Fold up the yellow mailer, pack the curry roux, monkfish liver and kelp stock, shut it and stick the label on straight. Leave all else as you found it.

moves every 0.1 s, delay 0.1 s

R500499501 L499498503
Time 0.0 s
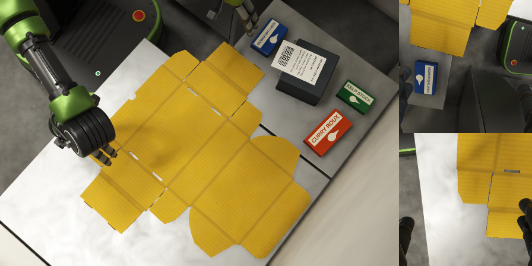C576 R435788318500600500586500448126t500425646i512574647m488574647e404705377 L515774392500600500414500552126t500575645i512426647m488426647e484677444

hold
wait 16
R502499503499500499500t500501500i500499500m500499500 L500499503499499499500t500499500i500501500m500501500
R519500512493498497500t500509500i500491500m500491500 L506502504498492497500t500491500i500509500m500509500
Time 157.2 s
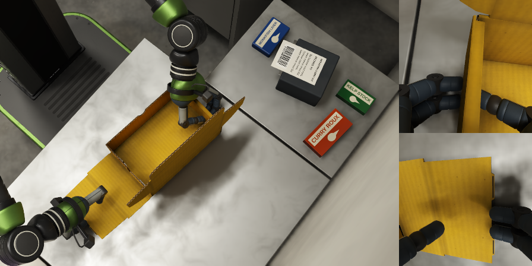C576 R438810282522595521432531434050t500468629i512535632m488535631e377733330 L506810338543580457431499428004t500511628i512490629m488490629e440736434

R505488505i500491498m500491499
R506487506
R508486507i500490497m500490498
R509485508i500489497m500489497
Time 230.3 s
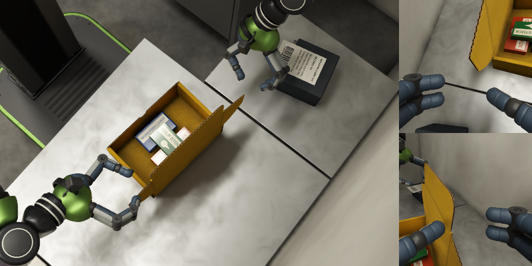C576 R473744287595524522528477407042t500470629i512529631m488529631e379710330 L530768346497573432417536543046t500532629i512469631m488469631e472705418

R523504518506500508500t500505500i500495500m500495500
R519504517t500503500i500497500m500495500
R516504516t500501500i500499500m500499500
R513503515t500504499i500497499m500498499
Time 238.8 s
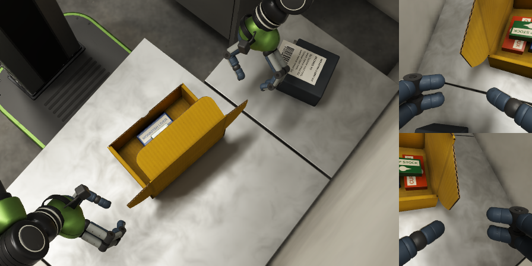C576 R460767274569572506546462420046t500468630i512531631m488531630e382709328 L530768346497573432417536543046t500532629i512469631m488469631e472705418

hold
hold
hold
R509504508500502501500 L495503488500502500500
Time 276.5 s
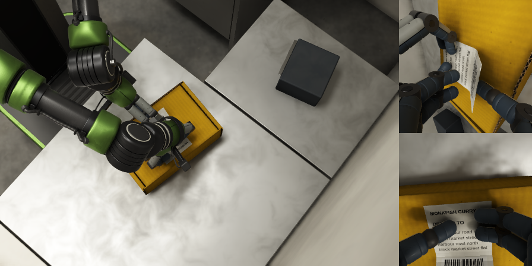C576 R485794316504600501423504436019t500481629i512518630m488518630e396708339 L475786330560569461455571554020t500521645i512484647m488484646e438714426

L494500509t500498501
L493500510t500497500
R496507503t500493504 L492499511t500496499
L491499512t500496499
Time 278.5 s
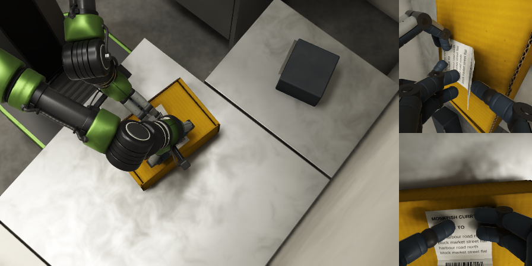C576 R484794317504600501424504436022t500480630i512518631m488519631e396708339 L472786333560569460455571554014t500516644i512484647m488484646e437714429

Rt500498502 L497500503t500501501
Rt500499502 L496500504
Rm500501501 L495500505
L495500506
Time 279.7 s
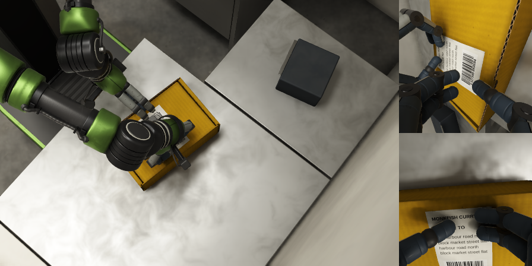C576 R484794317504600501424504436022t500480630i512518630m488519631e396708339 L469786337561569460455571554016t500517645i512484647m488484646e437714433

hold
Rt500501501
hold
L500500499
R496507500m500499501
hold
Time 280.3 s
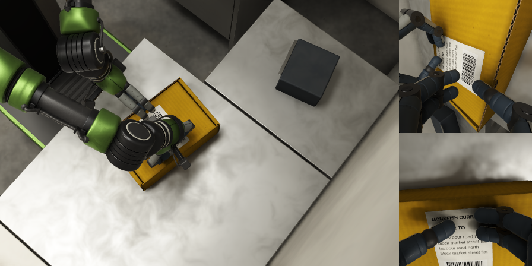C576 R485794317504600501424504435021t500480629i512518630m488519631e396708339 L469786337561569460455571554016t500517645i512484647m488484646e437714433

hold
Rm500499501 L494494511
Rt500501502 L492487523499499501500t500504500i500495500m500495501
L499480537495496507500t500513500i500487500m500487501
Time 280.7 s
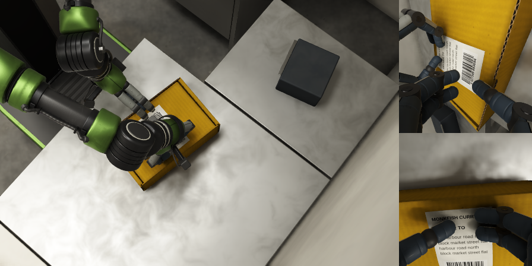C576 R485794317504600501424504435021t500480629i512518630m488518631e396708339 L468785339560569460454571554017t500518645i512484647m488484646e436715436

Rt500502502 L511476545490491514500t500520500i500479500m500479500
L523474550486488520500t500518500i500482500m500482500
L530473552484486523500
Rt500501501 L534472552483485524500
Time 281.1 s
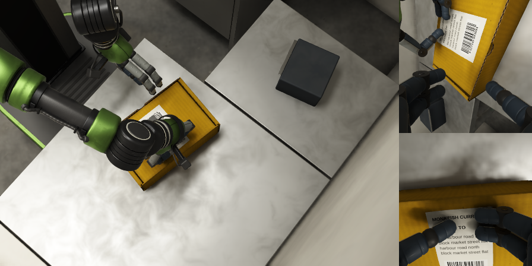C576 R485794317504600501424504436020t500481630i512518630m488517631e396708339 L472778353553574458439567541054t500536646i512465647m488465647e434714449

L533473549483485523500
Rm500501500 L523480535487489516500
hold
Rt500500501 L504496506
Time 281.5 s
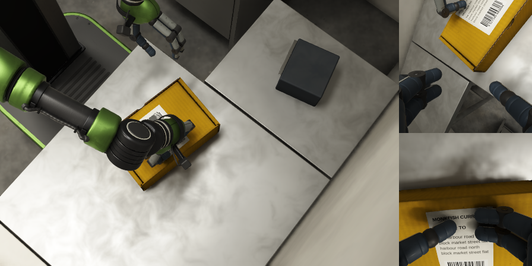C576 R485794317504600501424504436019t500481630i512518630m488517631e396708339 L481770368541577451419556519059t500539646i512462647m488463647e419711459

hold
R495508499
Rm500501501
L499500500500500500500
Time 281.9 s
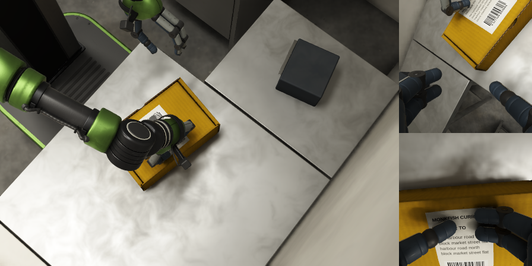C576 R485794317504600501424504436019t500481629i512518630m488517630e396708339 L482770369541577451419556518059t500539646i512462647m488462647e419711459

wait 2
R493507502
R489507507m500502502
R485507513t500500502
R482507517t500499502
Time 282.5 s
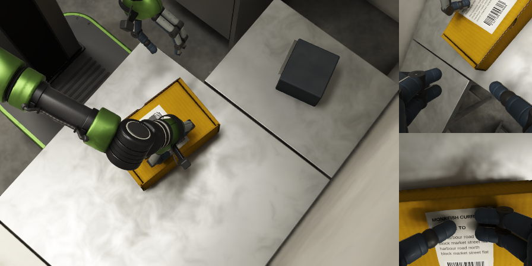C576 R484794317504600501424504436019t500482629i512518630m488517630e394709340 L482770368541577451419555518059t500539646i512462647m488462647e419711459

R481506520
R481506520
R482506520t500497503m500503502
R482507520t500496503 L500500500
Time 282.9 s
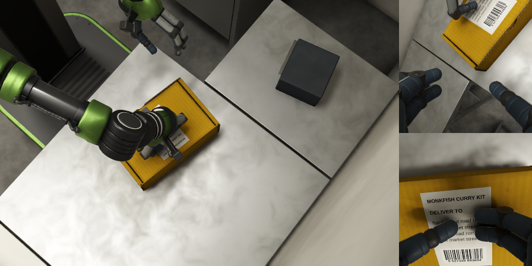C576 R480794322504600501423504436018t500483629i512518630m488518630e390711343 L482770368541577451419555518059t500539646i512462647m488462647e419711459

R483506519
R483505520t500496502m500502501
R483506520t500495502
R483506520
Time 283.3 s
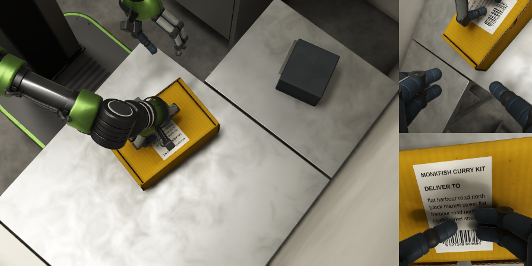C576 R475794328504600501424503436019t500482629i512518630m488519631e382713347 L482770368541577451419555518059t500539646i512462647m488462647e419711459

R487505518t500496503m500501501
R494505516
R501506513
R506506512t500495503
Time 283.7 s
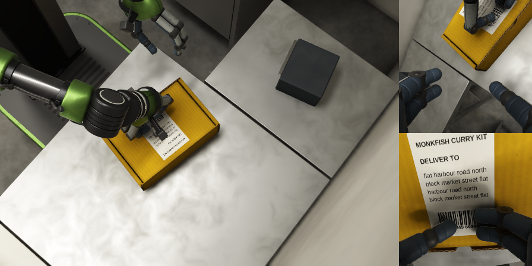C576 R472795333504600501423503436019t500482629i512518630m488519631e379713349 L482770368541577451419555518059t500539646i512462647m488462647e419711459

R509506507m500500501
R511506499t500494503
R512505491
R513505486t500493504i500500501m500499501
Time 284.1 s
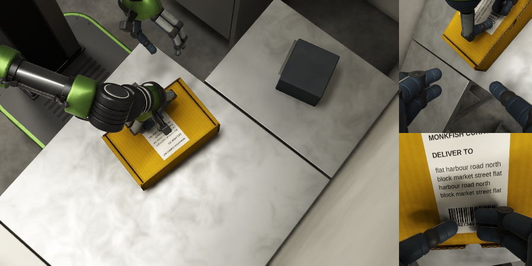C576 R475795335504600501424503436019t500482629i512518630m488519631e383713348 L481770368541577451419556518059t500539646i512462647m488462647e419711459

R513505483
R513506482t500494504
R513506482
R512506481
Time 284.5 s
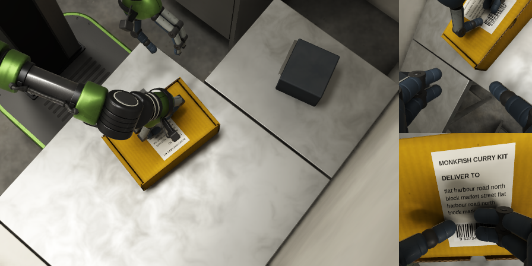C576 R480795330504600501424504435020t500481629i512518630m488518631e389711345 L482770369541577451419556518059t500539646i512462647m488462647e419711459

R512506481
R512505481
R512506481i500501501m500501501
R512506481
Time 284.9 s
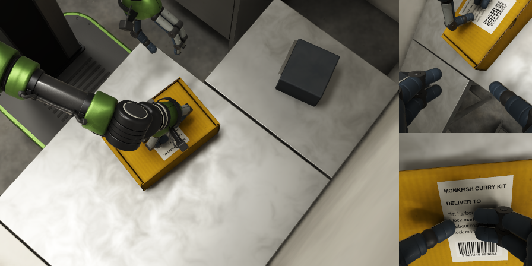C576 R484794325504600501424504435020t500480629i512517630m488518631e394709342 L481770369541577451419556518059t500539646i512462647m488462647e419711459

R512506481
R512506481
R510506484t500496504
R506506489m500502501
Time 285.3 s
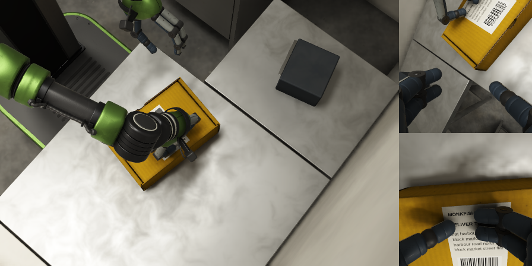C576 R489794320504600501424504435021t500480629i512518630m488518631e401706338 L481770369541577451419556518059t500539646i512462647m488462647e419711459

hold
Ri500501501
hold
Ri500501500
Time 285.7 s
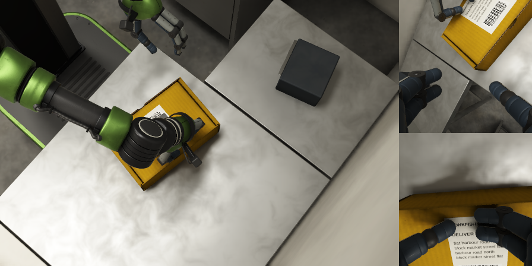C576 R490794318504600501424504435021t500480630i512518631m488518631e402706338 L482770369541577451419556518059t500539646i512462647m488462647e419711459

R498504498
R498493499t500496503m500501500
R496479499t500492503i500504500m500505500
R489467498498500500500t500483501i500512499m500512499
R478459497497499499500t500482506i500517507m500517507
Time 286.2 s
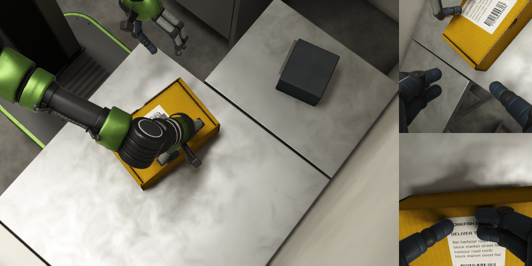C576 R490792317503600501424503435026t500477632i512519631m488520631e400706338 L482770368541577451419555518059t500539646i512462647m488462647e419711459

R462460495495498498500t500488505m500515508
R450462493494497498500t500495504i500510506
R443464491493496498500t500500501
R440466489493496498500i500502501
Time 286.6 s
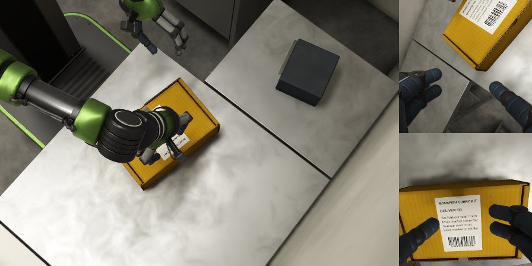C576 R478778315506600496425502434060t500460637i512537638m488537639e383713345 L482770368541577451419555518059t500539646i512462647m488462647e419711460

R440467489492496497500
R443469490493496497500
R458477493
R476487497497499500500
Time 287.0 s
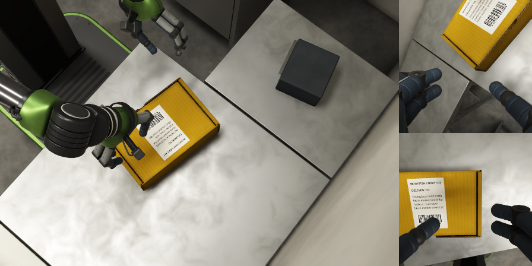C576 R462768311510599489428499431060t500461638i512538639m488538639e370714351 L482770368541577451419555518059t500539646i512462647m488462647e419711459

hold
hold
hold
hold
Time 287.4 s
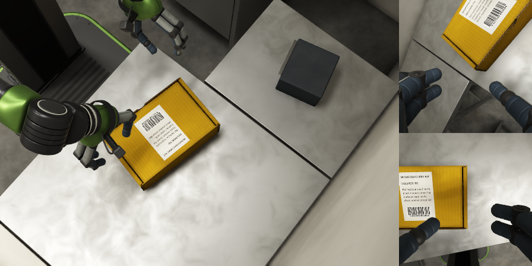C576 R456765310510599486429498430060t500461638i512538639m488538639e366715353 L482770368541577451419555518059t500539646i512462647m488462647e419711459

hold
hold
hold
hold
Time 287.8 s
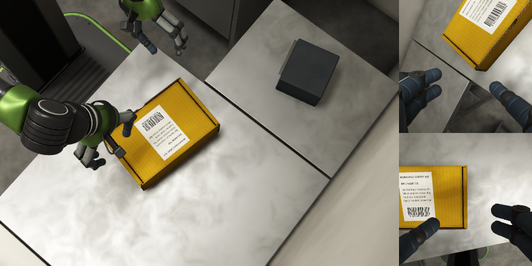C576 R456765310510599486429498430060t500461638i512538639m488538639e366715353 L482770368541577451419555518059t500539646i512462647m488462647e419711459

hold
hold
hold
hold
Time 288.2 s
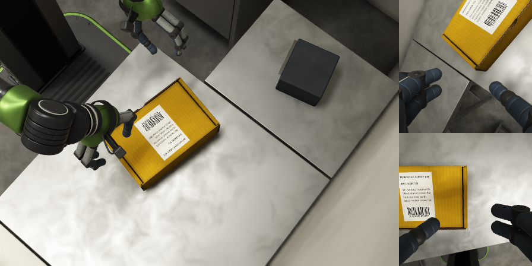C576 R456765310510599486429498430060t500461638i512538639m488538639e366715353 L482770368541577451419555518059t500539646i512462647m488462647e419711459

hold
hold
hold
hold
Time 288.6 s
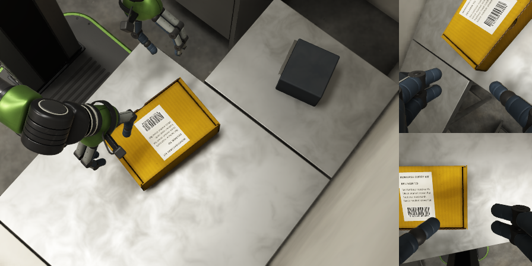C576 R456765310510599486429498430060t500461638i512538639m488538639e366715353 L482770368541577451419555518059t500539646i512462647m488462647e419711459

done
